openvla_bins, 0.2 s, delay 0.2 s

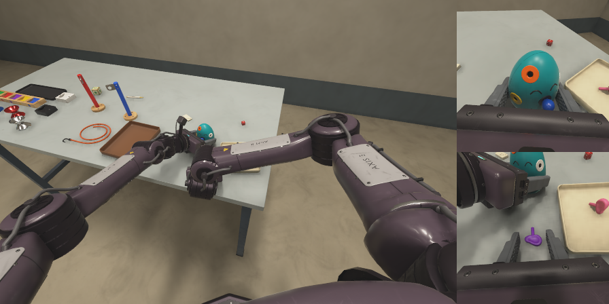R -82 55 721, -7 -17 98, 100 -6 6, 44. L -92 -64 810, 59 -23 78, 76 48 -43, 70. Camera 1384, 0 -68 -74

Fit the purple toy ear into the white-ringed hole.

128 128 128 127 128 128 0 128 128 128 128 128 128 133
